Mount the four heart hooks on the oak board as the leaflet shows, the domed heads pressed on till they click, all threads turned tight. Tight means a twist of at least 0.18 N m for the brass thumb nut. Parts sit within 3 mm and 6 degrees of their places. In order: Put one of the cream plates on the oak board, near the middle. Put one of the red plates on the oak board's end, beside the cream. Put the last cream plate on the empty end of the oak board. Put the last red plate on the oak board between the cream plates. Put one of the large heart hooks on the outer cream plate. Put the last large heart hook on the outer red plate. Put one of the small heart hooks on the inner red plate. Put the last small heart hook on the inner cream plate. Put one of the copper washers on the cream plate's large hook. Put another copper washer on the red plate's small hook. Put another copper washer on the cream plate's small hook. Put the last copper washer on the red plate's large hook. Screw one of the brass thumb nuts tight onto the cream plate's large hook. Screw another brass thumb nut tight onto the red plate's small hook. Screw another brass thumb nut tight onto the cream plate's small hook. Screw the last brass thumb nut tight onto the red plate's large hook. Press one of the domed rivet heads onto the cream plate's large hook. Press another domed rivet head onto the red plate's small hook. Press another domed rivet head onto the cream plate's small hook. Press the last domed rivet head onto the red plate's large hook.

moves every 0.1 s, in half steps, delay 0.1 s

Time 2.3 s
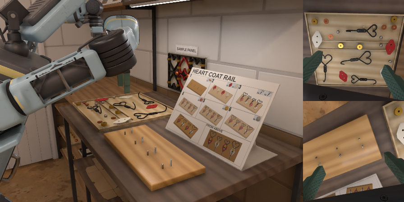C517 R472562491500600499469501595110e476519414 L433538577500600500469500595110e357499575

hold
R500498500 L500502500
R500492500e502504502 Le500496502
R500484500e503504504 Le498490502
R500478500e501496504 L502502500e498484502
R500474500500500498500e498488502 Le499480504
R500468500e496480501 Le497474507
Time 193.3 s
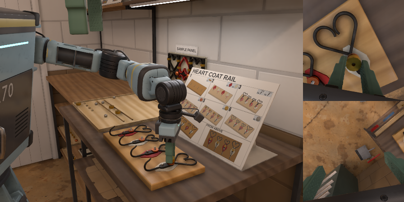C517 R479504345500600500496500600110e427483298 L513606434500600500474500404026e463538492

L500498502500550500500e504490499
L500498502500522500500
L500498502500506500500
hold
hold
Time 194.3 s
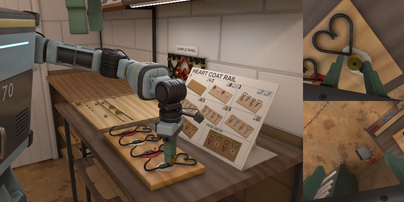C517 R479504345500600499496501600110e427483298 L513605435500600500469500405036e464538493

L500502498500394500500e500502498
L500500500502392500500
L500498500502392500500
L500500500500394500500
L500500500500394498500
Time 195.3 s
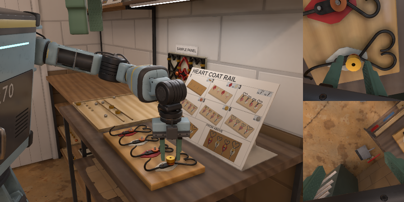C517 R479504345500600499496501600110e427484298 L513606434500600500600500504036e463542492

L500500498500394500500
L500500500500394500500
L498502500500392500500
L500500500500394498500e498506500
L500500500500398500500
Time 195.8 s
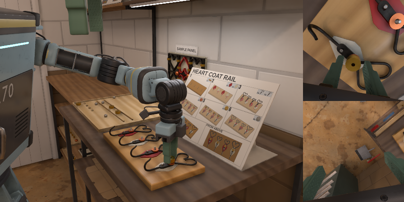C517 R479504345500600499496501600110e427484298 L513606434500600500540500592036e462544492

L500500500500422500500
L500502500500454500474
L502498500500492500500
L500500500500526500500
L500500500500560500500
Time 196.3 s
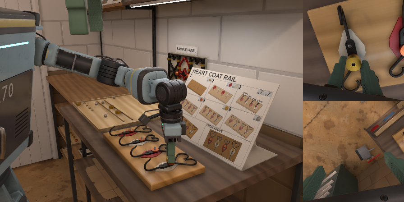C517 R479504345500600499496501600110e427483298 L513606434500600500497500600027e462546491

L500500500500584500500
L500500500500594500500e505486503
L500500500500596500500
L500500500500596500500
L500500500500596500500
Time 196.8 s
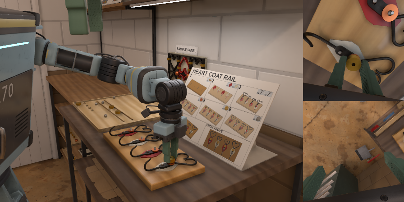C517 R479504345500600499496501600110e427483298 L513606434500600500571500571027e462543492

L500500500500596500500
L500500500500596500500e504488501
L500498500500594500500
L500498500500594500500
L500498500500596500500
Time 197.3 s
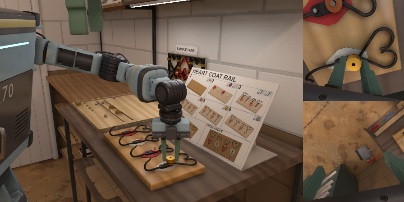C517 R479504345500600499496501600110e427484298 L513606434500600500599500488027e463541492

L500498500500592500500
L500498500500578500500
L500498500500562500500e502488500
L500498500500554500500
L500498500500554500500
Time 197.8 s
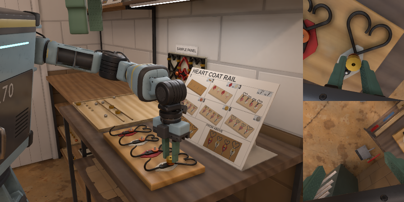C517 R479504345500600499496501600110e427483298 L513606434500600500565500424027e463540492

L500498500502554500500
L500498500502552500500
L500498500500540500500
L500498500500526500500
L500498500500520500500
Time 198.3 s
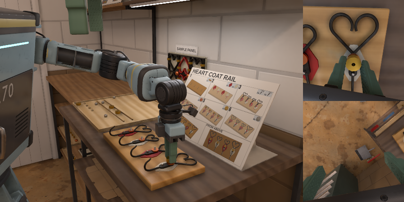C517 R479504345500600499496501600110e427483298 L513606434500600500528500404027e463539492

L500498500500518500500
L500498500500518500500
L500500500500520500500
L500500500500532500500
L500500500500544500500
